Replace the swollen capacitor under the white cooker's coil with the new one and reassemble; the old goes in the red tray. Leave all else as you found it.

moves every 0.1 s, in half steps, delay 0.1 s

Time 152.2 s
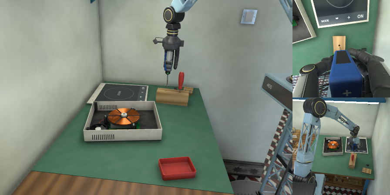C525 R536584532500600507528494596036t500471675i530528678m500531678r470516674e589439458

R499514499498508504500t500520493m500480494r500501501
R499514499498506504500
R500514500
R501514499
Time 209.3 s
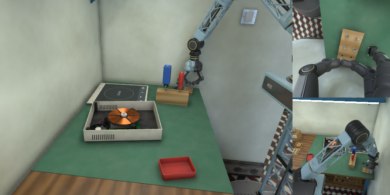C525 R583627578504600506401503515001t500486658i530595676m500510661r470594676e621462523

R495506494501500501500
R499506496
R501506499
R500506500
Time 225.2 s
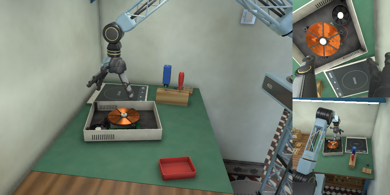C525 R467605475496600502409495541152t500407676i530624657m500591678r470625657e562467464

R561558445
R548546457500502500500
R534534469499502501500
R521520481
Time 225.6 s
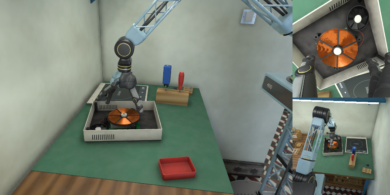C525 R477615465496600502410495543152t500407676i530624657m500591678r470625657e563464459

hold
hold
hold
R500500500
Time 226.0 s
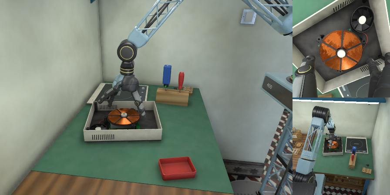C525 R478616464496600502410495543152t500407676i530624657m500591678r470625657e563464459

Ri500499502r500498502
Ri500491508r500491508
Ri500478516r500479516
Ri500472518r500471518
Rr500476514
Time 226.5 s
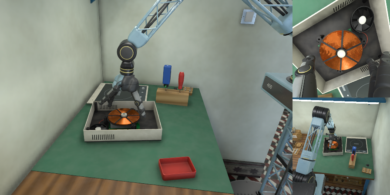C525 R478616464496600502410496543152t500407676i530609670m500591678r470612667e563464459

Rr500484507
Rr500493503
hold
hold
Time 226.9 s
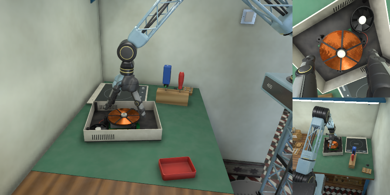C525 R478616464496600502410496543152t500407676i530589680m500591678r470591678e563464459

R499512499i500506496
R497524497501500499500i500506496
R497528497i500506496
R499526499i500506496
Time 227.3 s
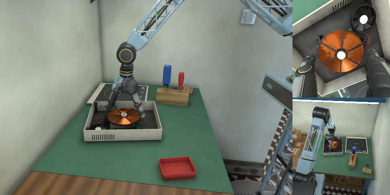C525 R478621464497600502410496543152t500407676i530589681m500591678r470591678e560467458

R500524500i500506496
R500524500i500506496e491516511
R501524499i500506496e492516510
R500520500i500506496e493514504
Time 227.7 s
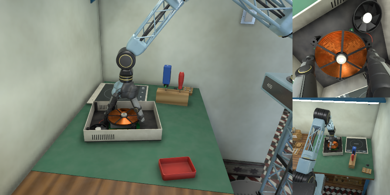C525 R478626464497600502410496543152t500407676i530589681m500591678r470591678e558471460

R500510500i500506496e496508501
Ri500503497e499502501
Ri500505496
R501502499499500499500i500505495
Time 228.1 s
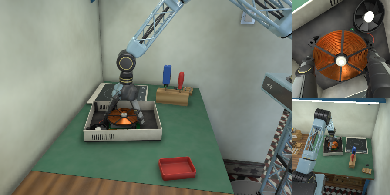C525 R478627464496600502410496543152t500407676i530590680m500591678r470591678e558471460

Ri500507493
Ri500507494
Rt500502500i500498499m500498500r500498500
Rt500505500i500491503m500495500r500495500
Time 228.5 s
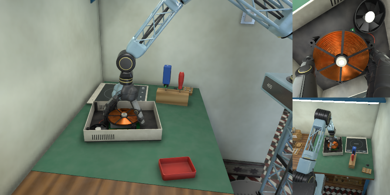C525 R478627464497600502410496543152t500408676i530595675m500590679r470590678e558472460

Rt500508500i500486503m500492500r500492500
Rt500510499i500487501m500490499r500490499
Rt500509499i500488500m500502499r500490499
Rt500501501i500499501m500498501r500500501
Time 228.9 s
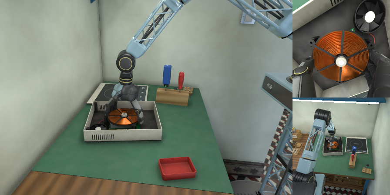C525 R478628464497600502410497543145t500416676i530579678m500584677r470578678e558472460

Rt500513505i500495503m500490504r500497503
Rt500526507i500487504m500480505r500490504
Rt500532506i500484504m500480505r500485503
Rt500532504i500482503m500478504r500487501
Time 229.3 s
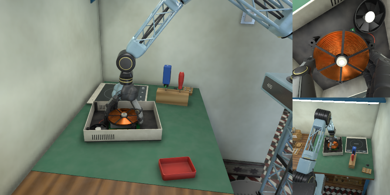C525 R478627464497600501410497543143t500418678i530580679m500585678r470573681e558472460

Ri500481503m500477504r500491501
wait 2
R500496500
R500494500
R500492500
R500490500
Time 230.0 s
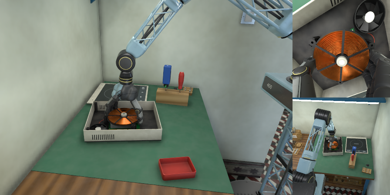C525 R478627464497600502410497543143t500418677i530580679m500584678r470572681e558472460

R500488500
R500488500
R501484501
R503480500
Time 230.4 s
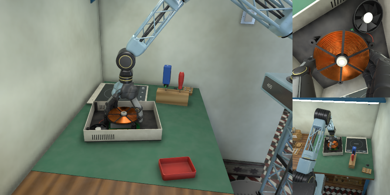C525 R478624464497600502410497543143t500418677i530580679m500584678r470572681e559470460

R506464497
R512452492500504500500
R534454478500512500500
R559470463500518500500
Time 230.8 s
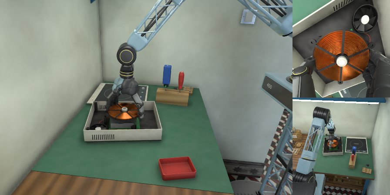C525 R482616462497600502412496547143t500418677i530580678m500584678r470572681e564463458

R581486449500526500500
R595496441500530500500
R600500437499532499500
R597500440499530499500i500482503m500476505
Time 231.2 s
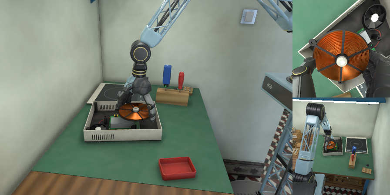C525 R498615451496600502422496562143t500418677i530580678m500584678r470572681e571451446

R585502448499526499500
R572506457499522499500
R547516471499514499500
R525526483500508497500
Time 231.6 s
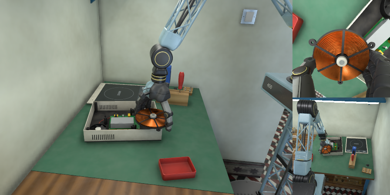C525 R515616441497600502435496576143t500418677i530580678m500584678r470572681e575446438

R510530493
R504528499
R503516500
hold
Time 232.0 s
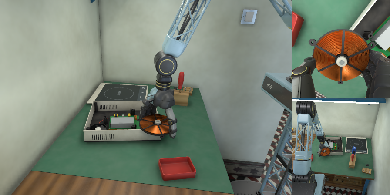C525 R518622439498600502437497578143t500418677i530580678m500584678r470572681e571450437

hold
hold
R500502500t500528505i500488503m500477505r500495501
Rt500512504i500502501m500485505r500510498
Rt500501502i500517496m500496503r500533490
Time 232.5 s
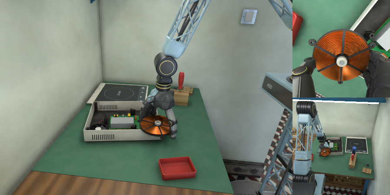C525 R518622439498600502437497578144t500418677i530581678m500585678r470574680e571450437

Rt500495501i500535485m500502502r500537487
R499502501t500494500i500533484m500504500r500535483
Ri500521488m500503500r500522486
Rt500498499i500512491r500515488
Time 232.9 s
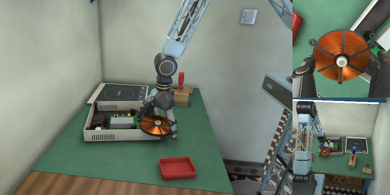C525 R518623439498600502437497577152t500411677i530616664m500590678r470616664e571450437

Rt500495498i500509493
hold
R500484500t500501499m500496500
R500460500t500507500m500493500
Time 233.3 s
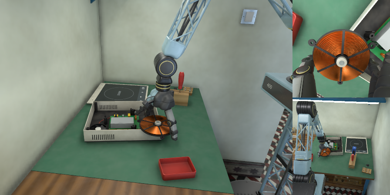C525 R518622439498600502437497578152t500408676i530625657m500589678r470624657e572449437

R497444500500502500500t500511500m500491500
R492444500500504500500t500511500m500490500
R466456498500510500500t500509499m500490499
R434470498500520500500t500507499m500489499
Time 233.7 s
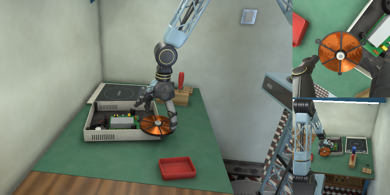C525 R514610439498600502440497580132t500421676i530625657m500576679r470624657e578443436

R404480498499526499500t500506500m500490500e470526497
R388484498499532499500t500506500m500490500e458538498
R386492511497538500500t500507500m500489500e449548495
R388506525499542501500t500508500m500489500e445558499
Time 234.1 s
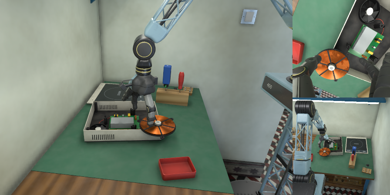C525 R489607440500600501465499594109t500429676i530625657m500562678r470624657e570451435

R404524540499540501500t500508500m500489500e444564507
R429536550499536501500t500508500m500489500e451560514
R456538550499528501500t500508500m500495500
R475532541500520503500t500509500m500495500
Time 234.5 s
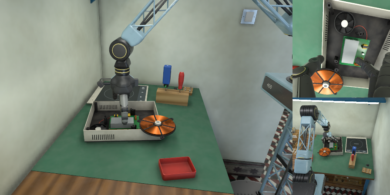C525 R475614450501600500489500599091t500438676i530625657m500552678r470624657e559464437

R489520526500512503500t500509500
R497508511t500509500
Rt500500499i500499500m500495500
Rt500509499i500497503m500479497r500498502
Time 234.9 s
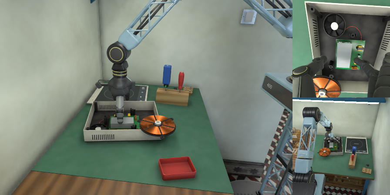C525 R474616453499600500492500600079t500445676i530624658m500547678r470624657e557467439

Rt500501500i500500499m500500501r500501500
R501510501t500504500m500505500r500501500
R501528501m500511501
R501540504t500504500i500503497m500503500
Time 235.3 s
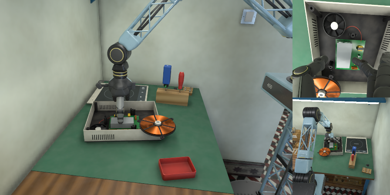C525 R474619453499600500492500600075t500448676i530620661m500547678r470625656e556468439

R501540510t500503500i500503497
R501534513t500503500i500505495m500497500
R499526511t500502500i500505496m500496500
R500518508t500508499i500503497m500487498r500497503
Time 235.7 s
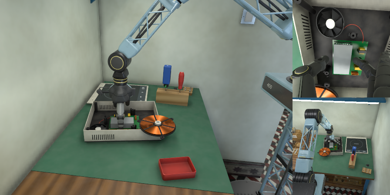C525 R474626455500600500492500600071t500451676i530620661m500545678r470625657e553473441

R500508506t500501500i500505495m500499500r500499500
Rt500501500i500505496
Ri500505496r500502498
hold
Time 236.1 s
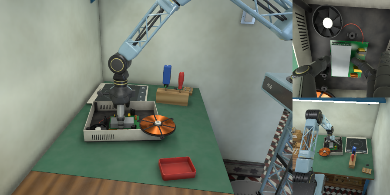C525 R474627456499600500492500600067t500454676i530623659m500544678r470625657e553474441

Rt500503500i500503497m500495500
Rt500507500m500492500
Rt500510500m500495500
Rt500505500m500495500
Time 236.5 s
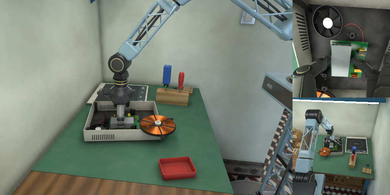C525 R474627456499600500492500600055t500460676i530624657m500538678r470625656e553474441

Rt500505500m500495500
Rt500501500i500499501m500497500r500499501
Rt500503500i500494505m500495499r500493506
Ri500493506
Rt500505499i500492506m500494499r500493506
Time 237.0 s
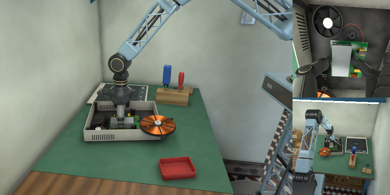C525 R474627456499600500492500600052t500461676i530619662m500536678r470619661e553474441

Ri500492506r500492506
Ri500492506r500493505
Ri500493505
Rr500495503
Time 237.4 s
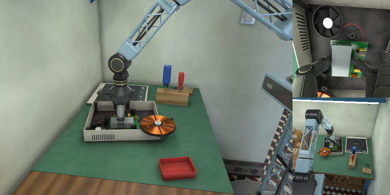C525 R474627456499600500492500600051t500461676i530611668m500536678r470612667e553474441

R500490500
R500470500
R500454497
R502448493
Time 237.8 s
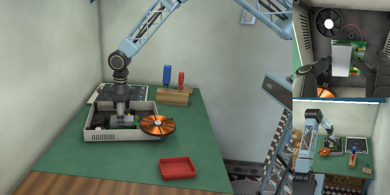C525 R474620455499600500492500600051t500461676i530609669m500536678r470609668e555470440

R512446495
R527444503501498499500
R549442518
R573444531
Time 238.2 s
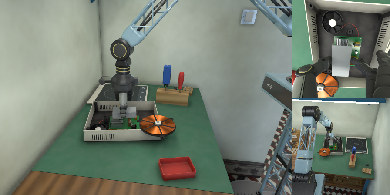C525 R480610456499600501491499600051t500461676i530609669m500536678r470609668e562460440

R590452543
R598464546
R602478548
R604486549e556454535
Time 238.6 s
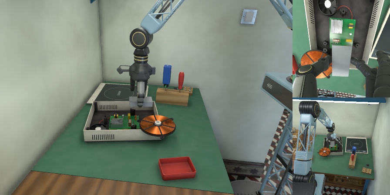C525 R501602466499600501492499600051t500461676i530609669m500536678r470609668e576446444

R605494551e555460537
R606500549e549466531
R601512546
R594528545499500499500
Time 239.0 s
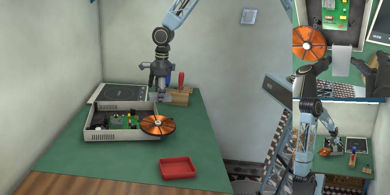C525 R523602477499600501491499600051t500461676i530609669m500536678r470609668e587438452

R575550535
R546570521
R521582508
R506582503
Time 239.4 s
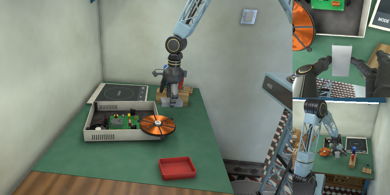C525 R535616482499600500492500600051t500462676i530609669m500536678r470609668e583444459

R501568501
R500550500
R501538499
R500532500
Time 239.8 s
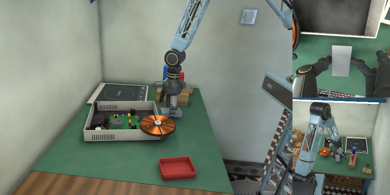C525 R535629482500600500491500600051t500462676i530609669m500536678r470609668e575452463

R500522500
R500510500
hold
hold
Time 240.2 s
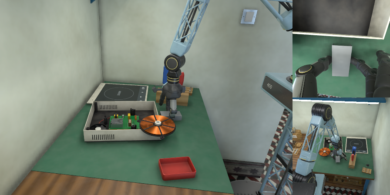C525 R535631482500600500492500600051t500462676i530609669m500536678r470609668e573454464

Rt500503500m500496499r500499501
Rt500501500m500499500r500499500
Rt500499500m500501500r500500499
Rr500501499
Rt500499500m500501500
